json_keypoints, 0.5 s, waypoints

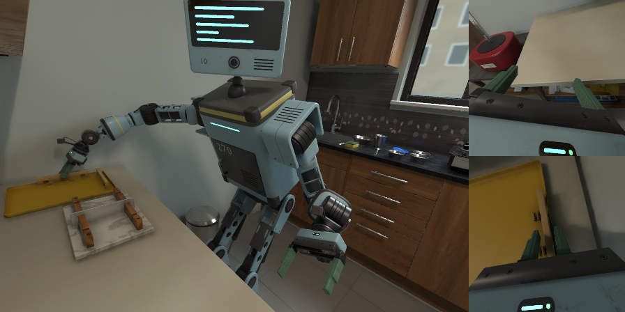R 627 -599 837, 61 0 -79, 1 -100 0, 29. L 308 471 890, 90 15 -41, -4 -91 -42, 110. Base. Camera 710 636 1300, -66 -69 -31, -74 67 7
{"right": {"points": [553.1, -599.0, 932.2, 626.6, -574.3, 837.4, 627.1, -622.8, 837.5]}, "left": {"points": [200.5, 453.0, 939.6, 305.7, 412.2, 862.9, 310.8, 530.2, 917.3]}, "base": [0.0, 0.0, 0.000]}

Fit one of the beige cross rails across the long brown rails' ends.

{"right": {"points": [554.2, -599.4, 929.9, 628.1, -589.3, 835.3, 628.2, -609.3, 835.4]}, "left": {"points": [200.3, 453.1, 939.7, 305.6, 412.3, 863.0, 310.7, 530.2, 917.5]}, "base": [-0.1, 0.0, 0.000]}
